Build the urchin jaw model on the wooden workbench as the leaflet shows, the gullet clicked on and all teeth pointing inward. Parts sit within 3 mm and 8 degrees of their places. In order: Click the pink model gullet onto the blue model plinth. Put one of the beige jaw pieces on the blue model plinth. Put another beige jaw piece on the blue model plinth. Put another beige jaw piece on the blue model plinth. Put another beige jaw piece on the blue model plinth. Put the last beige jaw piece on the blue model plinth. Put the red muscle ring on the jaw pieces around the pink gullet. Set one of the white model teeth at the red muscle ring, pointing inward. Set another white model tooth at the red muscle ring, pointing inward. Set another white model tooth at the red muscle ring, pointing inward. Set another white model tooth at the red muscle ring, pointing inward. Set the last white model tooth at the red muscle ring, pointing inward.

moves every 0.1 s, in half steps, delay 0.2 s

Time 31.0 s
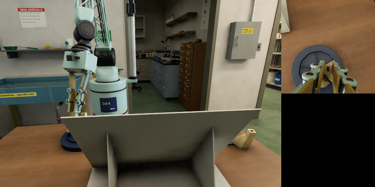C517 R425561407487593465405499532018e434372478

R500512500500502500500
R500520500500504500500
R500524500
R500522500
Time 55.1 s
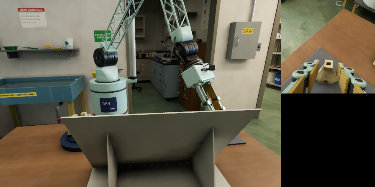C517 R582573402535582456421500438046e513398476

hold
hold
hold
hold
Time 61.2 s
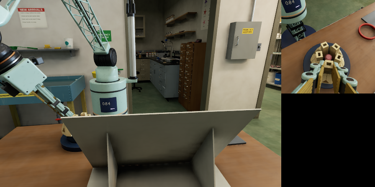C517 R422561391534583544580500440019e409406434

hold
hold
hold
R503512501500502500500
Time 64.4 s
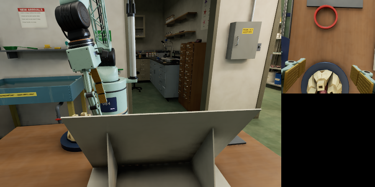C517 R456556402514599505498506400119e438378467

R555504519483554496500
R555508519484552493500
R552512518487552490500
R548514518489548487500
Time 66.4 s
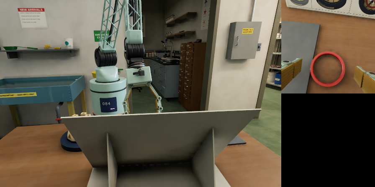C517 R501580418512590458401508488130e482387468

R500508496
R503520490
R504534483
R504538483
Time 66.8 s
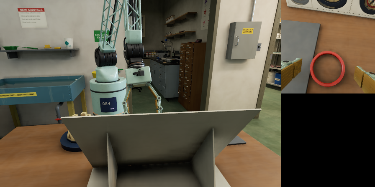C517 R501580418513590459401508487130e482387467

R503532486
R504524488
R502514493
hold
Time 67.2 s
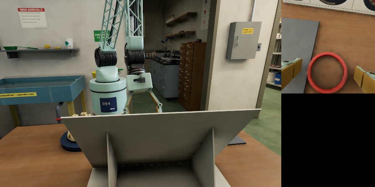C517 R502588414513590459401508487130e485394459

hold
R500500500500500500460
hold
hold
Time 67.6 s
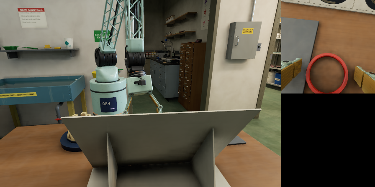C517 R502590413513590459401508487130e486396457

hold
hold
hold
R500496500
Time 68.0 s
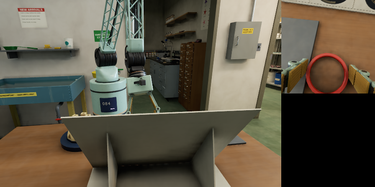C517 R502590413513590459401508487103e486396457

R500486500
R499476503
R499476503
R500480500
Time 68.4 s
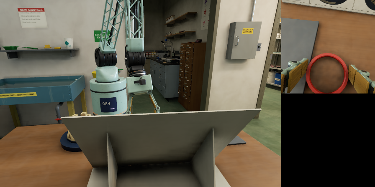C517 R502589413513590459401508487102e486395458

hold
R500496500
hold
hold
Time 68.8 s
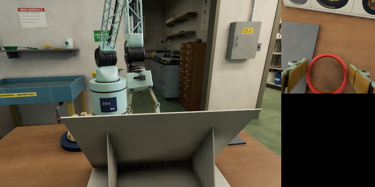C517 R502584414513590459401508487102e483391462

R497480499
R489460498499502498500
R464438495497504497500
R437426488495504498500
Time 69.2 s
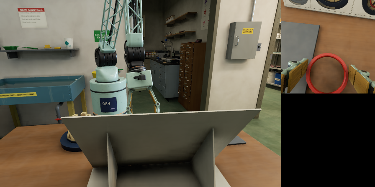C517 R502583413513590459401508487102e483390463

R417420485496502500500
R407426483496502501500
R396444481498504505500
R388458482499506509500
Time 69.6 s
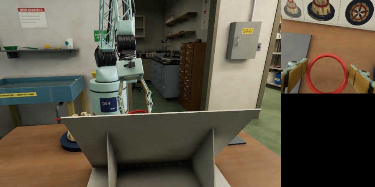C517 R490567411514589456401510489102e466378475

R381474480502506510500
R377488477502508510500
R375494476502508510500
R378496479503510512500
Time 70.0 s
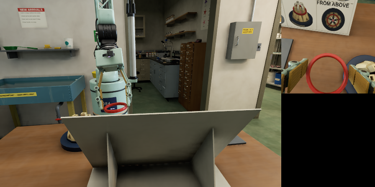C517 R466557408511589456401507490102e448370483

R392500482503508512500
R415508482501508508500
R446518489500506506500
R470524495
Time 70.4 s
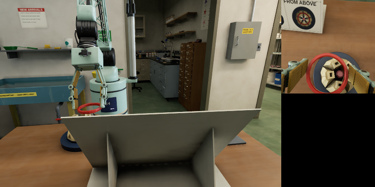C517 R439556403504591458400503498102e435369482

hold
R497506499501502502500
hold
hold
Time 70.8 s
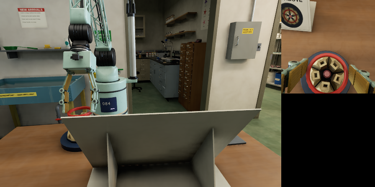C517 R432560402500591458400501500102e431372478

hold
hold
R500514500
R499526498
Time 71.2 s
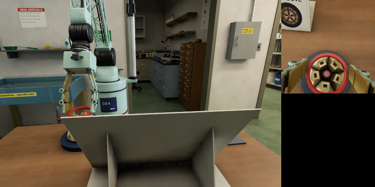C517 R432560402500591458400500501102e432372477

R499530498
R500526500
R500522500
R500524500
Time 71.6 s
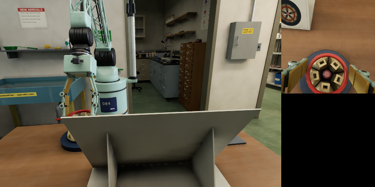C517 R432564402500591459400500501102e432375472

R500522500
R500518500
R500510500
hold
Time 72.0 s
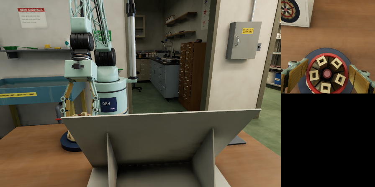C517 R432569401500591458400500501102e432378466

hold
R500502500500500500517
hold
hold
hold
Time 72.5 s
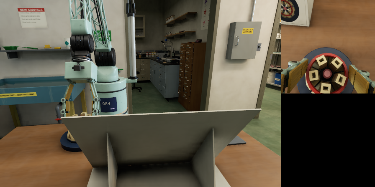C517 R432570401500591458400500501102e432379465

hold
hold
R501490502
R500474504
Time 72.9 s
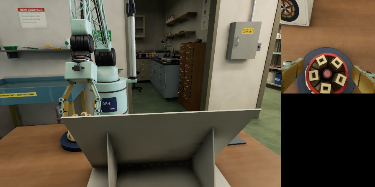C517 R432571401500591458400500501120e432379465

R506452509496500500490
R514432508491498499500
R542440514492496501472
R583474521496492501500
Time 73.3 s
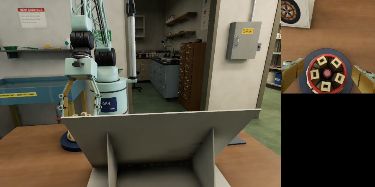C517 R432565402500590457400500501120e432375472

R612504523500488500469
R613512526502490499500
R608512529502492499472
R608512529502492499500
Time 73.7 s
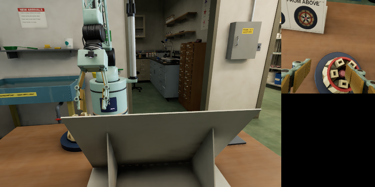C517 R448558406501589454400499495082e442370481

R606512529502494499472
R606510529502494499500
R605510527502492499477
R604510530502492499500
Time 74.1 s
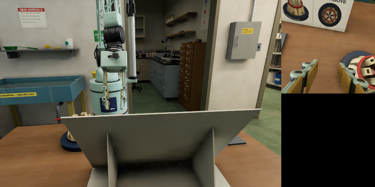C517 R471560413501589454400497492045e458372483

R607510531502494499500
R611512532
R612510533502496499500
R615510535
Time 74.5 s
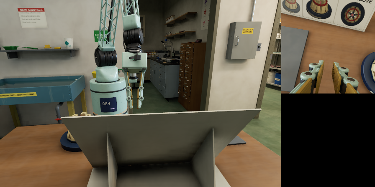C517 R494562420501589454401495488023e475374486

R615512536
R617512536
R619510535502502495500
R619512535502504495500
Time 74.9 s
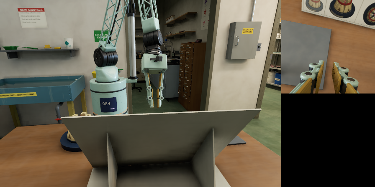C517 R518565427500589454401493488023e492378492

R618512533502504495500
R616512534503502492500
R616512534503500492500
R609512532503496492500
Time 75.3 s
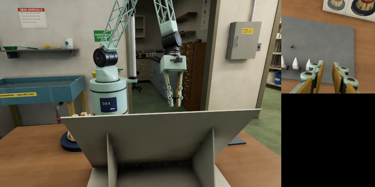C517 R544568436499589455401494491023e508383499

R598512526501494491500
R572514519502494493500
R545518510
R520518503500496496500
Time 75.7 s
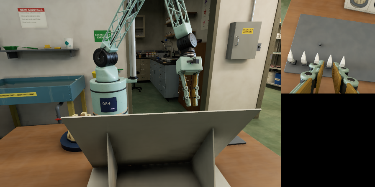C517 R567571443502590456400498491023e520389504

hold
hold
hold
hold
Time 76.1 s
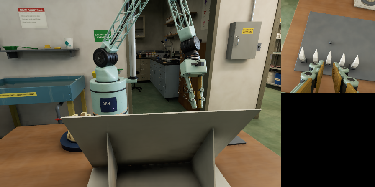C517 R574574445504590456401499489023e525392505

R500514494
R500528485502500499500
R502540478
R500540478
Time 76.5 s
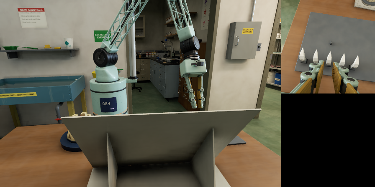C517 R574575444505590456401500488023e525392504

R502532484
R503520490
R500508496
hold
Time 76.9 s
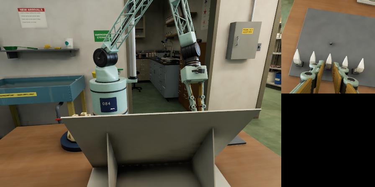C517 R574583440505590457401500488023e529398498

hold
R501500502500502500477
hold
R502500499
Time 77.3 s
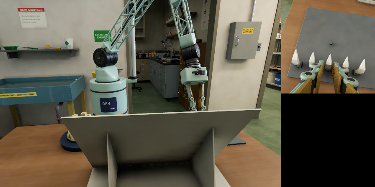C517 R574584439505590457401500488023e530399497

hold
hold
hold
R500498500
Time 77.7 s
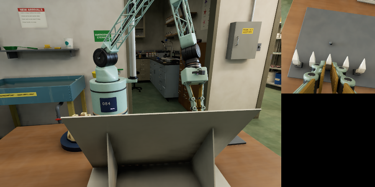C517 R574584439505590457401500489013e530399497

R499486498
R499474498
R499472498
R499478498
R500488500
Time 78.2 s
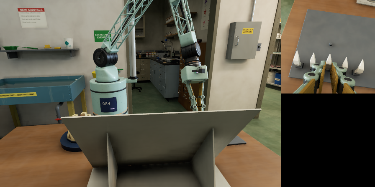C517 R574581439505590457401500489013e528397498

R500496500
hold
hold
R500480500
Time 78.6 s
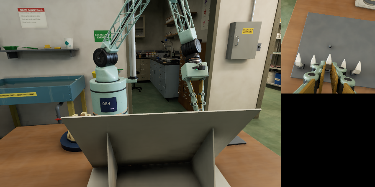C517 R574578439505590457401500489013e526395499

R496462500499500498500
R472450494499504498500
R447452484499510496500
R414464478500518500500
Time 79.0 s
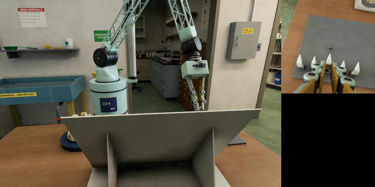C517 R574574439505590457401501489013e523392501

R393478473500526504500
R385488470500532506500
R383488471500534506500
R383490471498536507500
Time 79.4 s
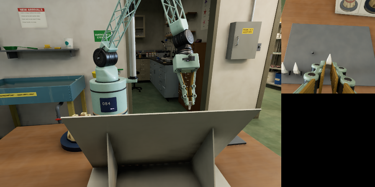C517 R556566434502590456400503501013e511384500

R385488470499538509500
R386488472499538509500
R383488471498538507500
R383488471498540505500
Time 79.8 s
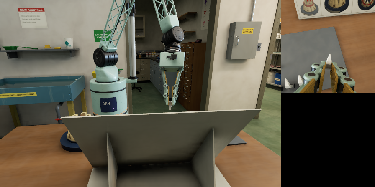C517 R531563428489590458404501527013e501380496

R383488471498542505500
R385488470498542507500
R385486470498542507500
R386486472498542505500
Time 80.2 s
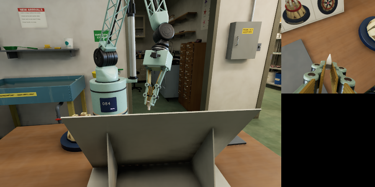C517 R505560422476590463415500553013e490378490

R384486472495542504500
R383486471495544504500
R383486471496544506500
R386488472496540506500
